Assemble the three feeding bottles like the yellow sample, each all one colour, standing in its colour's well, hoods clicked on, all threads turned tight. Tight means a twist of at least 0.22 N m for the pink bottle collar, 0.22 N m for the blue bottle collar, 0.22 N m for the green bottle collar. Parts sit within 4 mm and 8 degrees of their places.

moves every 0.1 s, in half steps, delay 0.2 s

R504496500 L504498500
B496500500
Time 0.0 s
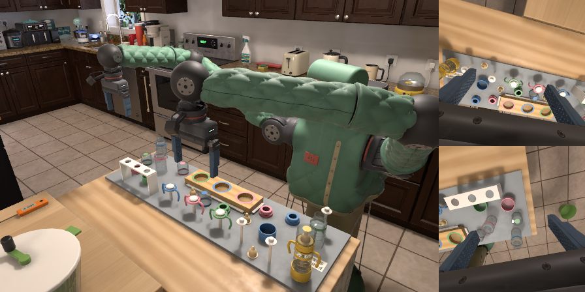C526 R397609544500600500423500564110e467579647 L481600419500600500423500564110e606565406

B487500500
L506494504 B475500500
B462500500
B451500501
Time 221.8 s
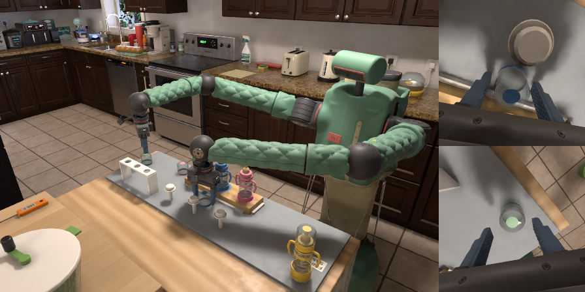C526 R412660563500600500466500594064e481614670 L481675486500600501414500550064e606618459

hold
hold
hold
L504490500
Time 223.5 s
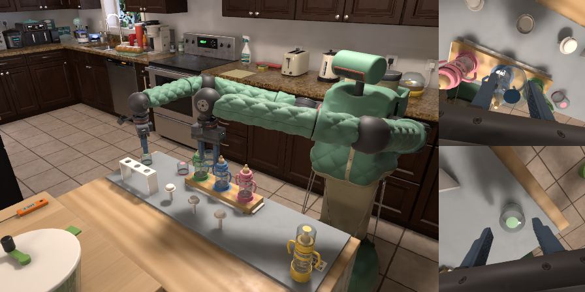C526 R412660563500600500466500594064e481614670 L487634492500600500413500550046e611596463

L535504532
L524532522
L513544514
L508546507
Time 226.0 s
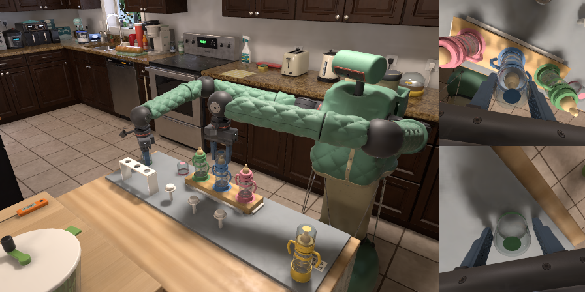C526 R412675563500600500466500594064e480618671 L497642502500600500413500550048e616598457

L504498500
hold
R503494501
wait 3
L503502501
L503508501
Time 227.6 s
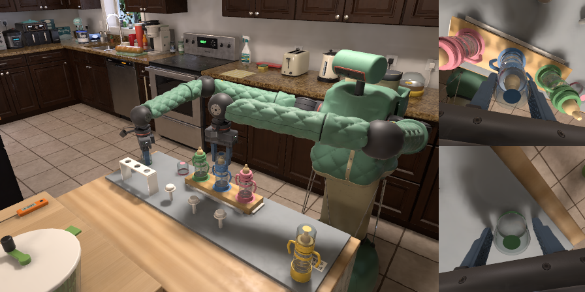C526 R412675563500600500466500594064e480617670 L497644502500600500413500550048e616599457

L503494501
L504488500501500502500
L505484502
L505484502
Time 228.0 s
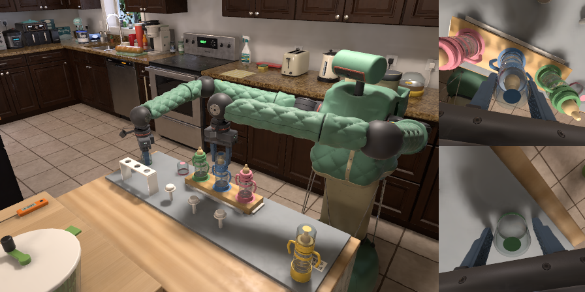C526 R412675563500600500466500594064e480618670 L497644502500600500413500550048e615599457

hold
hold
hold
hold
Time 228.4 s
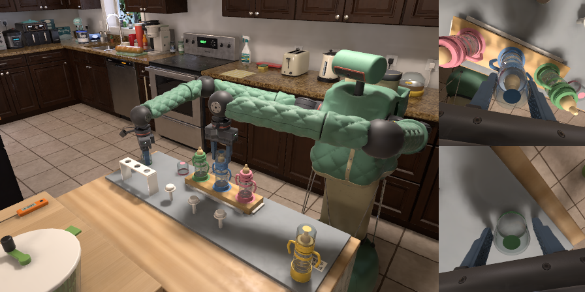C526 R412675563500600500466500594064e480617671 L497642503500600500413499550048e616598457

hold
L504500500
L505504502
L505508502
L504506500
hold
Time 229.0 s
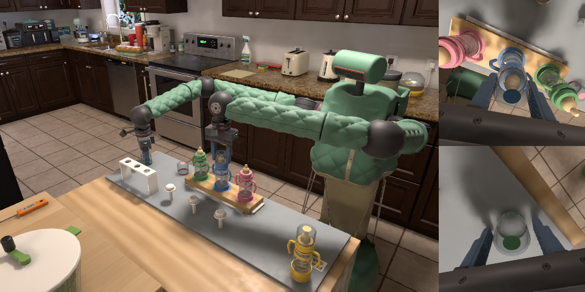C526 R412675563500600500466500594064e480617671 L497643503499600500413499550048e616598457

hold
R504496500500500500474 L503498501500500500514
hold
hold
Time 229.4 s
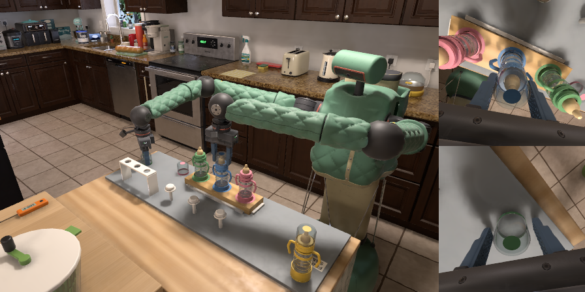C526 R412675563500600500466500594064e480617671 L497644503499600501413499550048e616599456

hold
R503496501
hold
R504488500 L504488500e486498513
R509478496500500500504 L504474500
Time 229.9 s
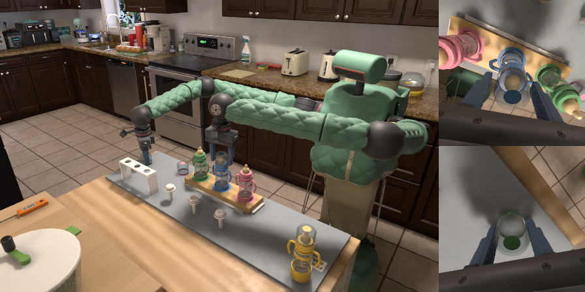C526 R412675563500600500466500594045e480617671 L497644503500600501413499550062e616599456

R519462489 L504450500
R533448482 L507428497
R547438473e497476475 L516412488
R558436463e498472472 L528408475
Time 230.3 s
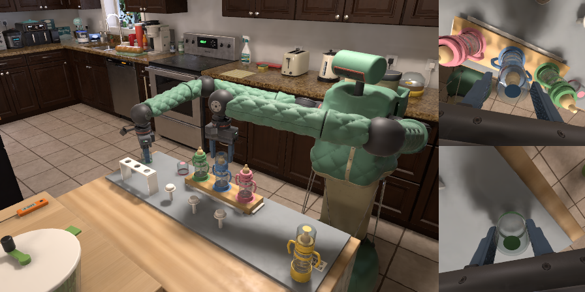C526 R413671562500600500466500594045e480617671 L497639503500600501413499550062e617596458

R568434456e496474469 L540418459
R573438454e497472466 L555442443
R576440450 L565470433500500500503
R578442449 L573494425
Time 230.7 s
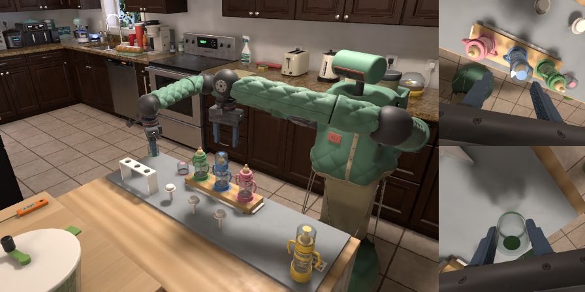C526 R425659554500600500466500594046e481611668 L502621497499600500413499550062e622588457

R576442450 L572512423
R577444452e498466459 L572522423e559524452
R579444451e501462455 L571528426e560524454
R579444451e500464453 L573526425e565528455
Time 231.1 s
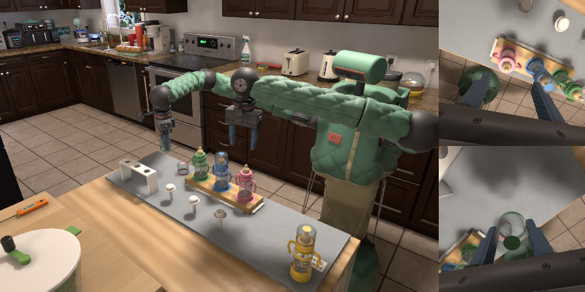C526 R441647544500600500466500594046e481606664 L517619482499600500413499550065e637589446

R579444451e500466449 L575528424
R580444450e503462445 L574530422
R580450448 L575532424
R577464452 L573530425
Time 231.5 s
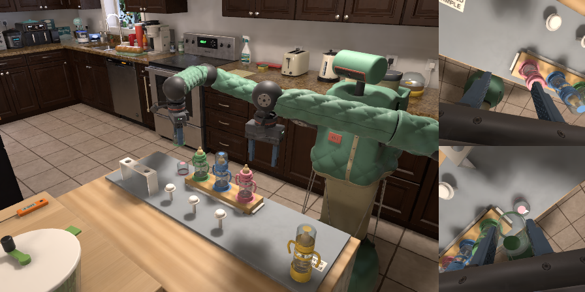C526 R457636533500600500466500594046e482597657 L532626466499600500413499550065e654593436

R563486461 L565526431
R546510471e498492463 L555524444
R530530483e496500473 L541518460
R516538492 L525510477
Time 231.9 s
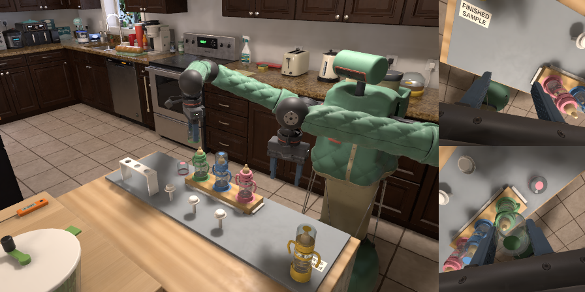C526 R472628523500600500466500594046e483591648 L546633450499600500413499550065e670599428

R508536498 L514504487
R504528500
R504516500
R504506500
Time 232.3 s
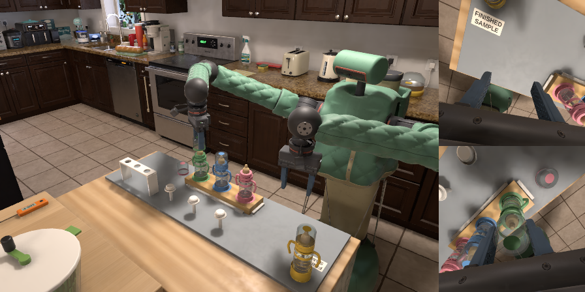C526 R476636521500600500466500594046e482593647 L552636444499600500413499550065e676602426

hold
hold
hold
L503496501
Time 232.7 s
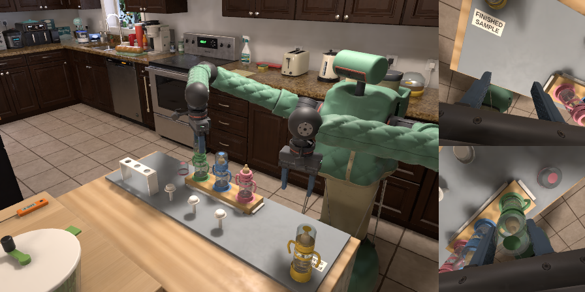C526 R476639520500600500466500594047e482594647 L552636443500600500413499550065e676602426

R503496501500500500490
R503498501 L501496502
hold
hold
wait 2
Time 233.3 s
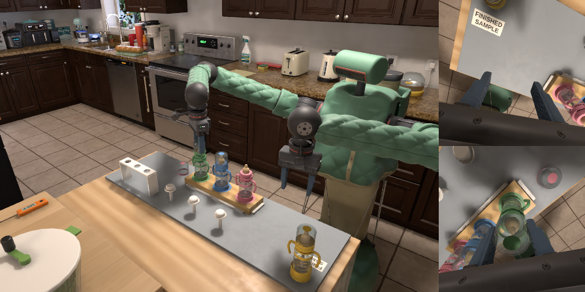C526 R476639521500600500466500594047e482594647 L552636444500600500413499550065e676602426

hold
R503500501
R505506502
R505506502
R503502501
R503500501
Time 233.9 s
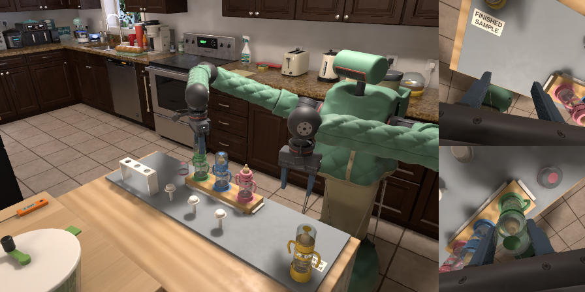C526 R476641521500600500466500594047e482594647 L552636444500600500413499550065e676602426

R503500501
R503502501
R503504501
hold
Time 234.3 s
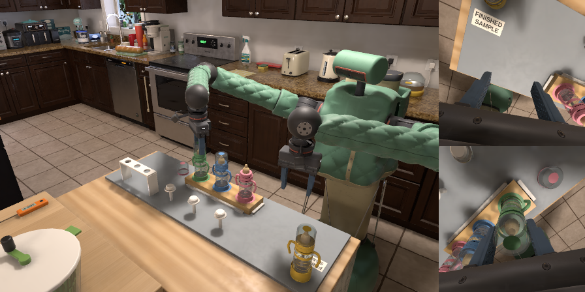C526 R476641521500600500466500594047e481595648 L552636444500600500413499550065e676602426

hold
hold
R504502500
R504508500
R503512501
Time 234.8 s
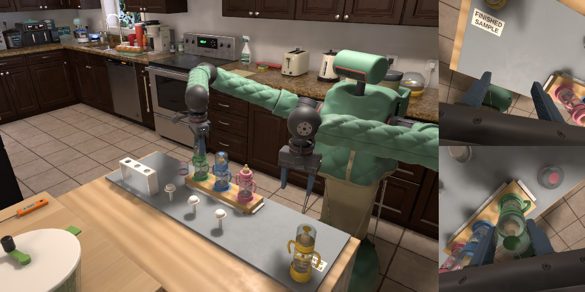C526 R476642521500600500466500594047e481595648 L552636444500600500413499550065e676602426

R502512499
R502514499e498502486
R502518499
hold
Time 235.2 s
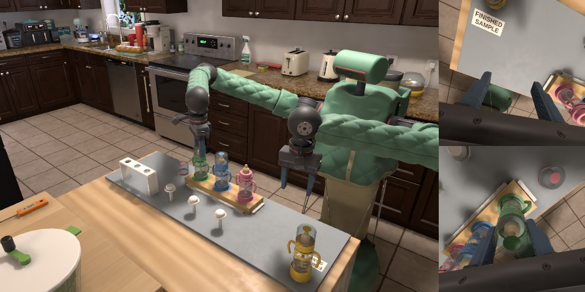C526 R476644521500600500466500594047e481596648 L552636444499600500413499550065e676602426

hold
R503508501
R503502501
R503494501
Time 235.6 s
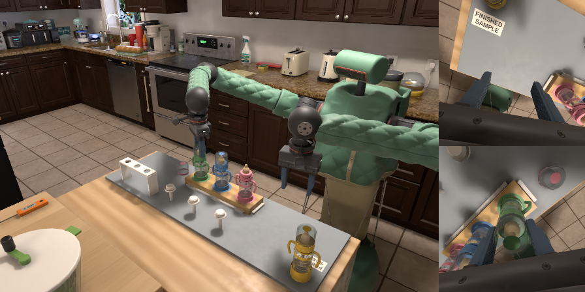C526 R476644521500600500466500594047e481595647 L552636444500600500413499550065e676602426

R503490501
R504486500
R505484502
R504488500 L505496502
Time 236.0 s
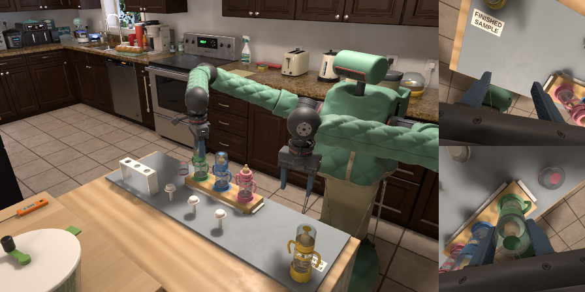C526 R476644521500600500466500594047e481595647 L552636443500600500413499550065e676602426

hold
hold
R503496501
hold
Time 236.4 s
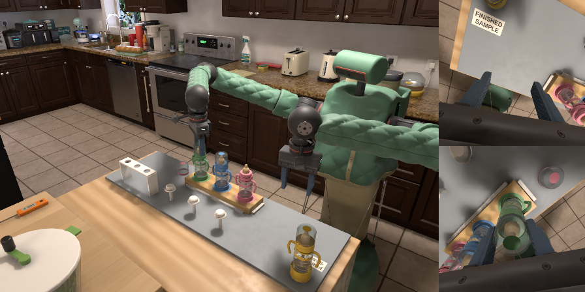C526 R476642521500600500466500594047e481595647 L552636444500600500413499550065e676602426

hold
R504500500
R504506498
R504508498
R504504498500500500515
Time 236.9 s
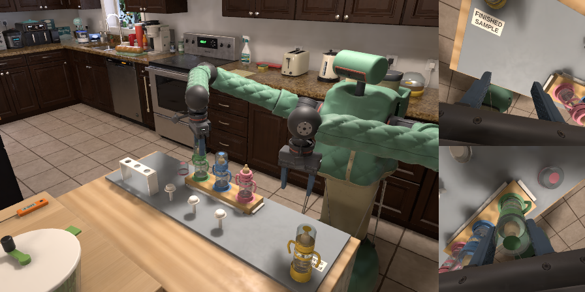C526 R476642521500600500466500594047e481595647 L552636444500600500413499550065e676602426

R503500501
hold
hold
R504494500
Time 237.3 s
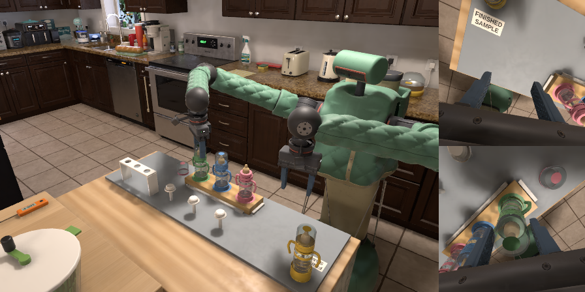C526 R476644520500600500466500594062e481596647 L552636444500600500413499550065e676602426

R504482500
R503464501e503486483
R500438504500502500500e508474485
R494420510500504500503
